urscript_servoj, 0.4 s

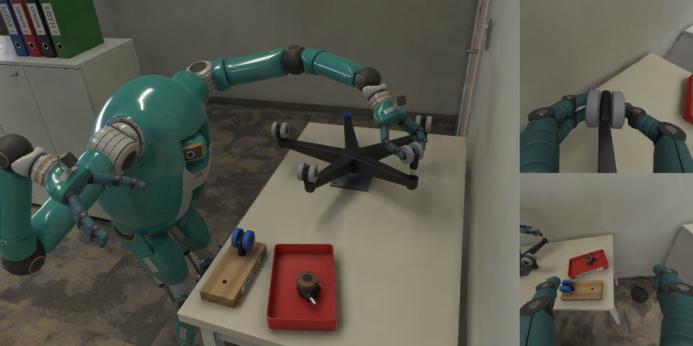R joints -8 57 99 131 -76 99 -76, 255 -497 311, 86 9 -50, 2 -99 -13, 126, tips 0 -75 146, 12 74 147, -12 74 147. L joints 112 46 -83 59 -69 37 -103, 762 36 201, 57 -55 -61, -71 -70 -2, 40, tips 0 27 144, 12 -29 146, -12 -30 146. Torso joints 434. Base. Camera 784 -1029 796, -34 78 -53, 94 34 -9
servoj([-0.1413, 0.9878, 1.7246, 2.2786, -1.3332, 1.7282, -1.3230]) # right
rq_move(0) # right
set_thumb([0.000, -0.075, 0.146]) # right
set_index([0.012, 0.074, 0.147]) # right
set_middle([-0.012, 0.074, 0.147]) # right
servoj([1.9511, 0.7967, -1.4489, 1.0332, -1.2126, 0.6484, -1.8000]) # left
rq_move(175) # left
set_thumb([0.000, 0.027, 0.144]) # left
set_index([0.012, -0.029, 0.146]) # left
set_middle([-0.012, -0.030, 0.146]) # left
set_torso([0.434])
set_base([0.000, 0.000, 0.0000])

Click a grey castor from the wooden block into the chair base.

servoj([1.9239, 0.8053, -1.4589, 1.0570, -1.2299, 0.6139, -1.7877]) # left
rq_move(204) # left
set_thumb([0.000, -0.015, 0.122]) # left
set_index([0.012, 0.009, 0.131]) # left
set_middle([-0.012, 0.008, 0.130]) # left
set_base([0.000, 0.000, 0.0002])
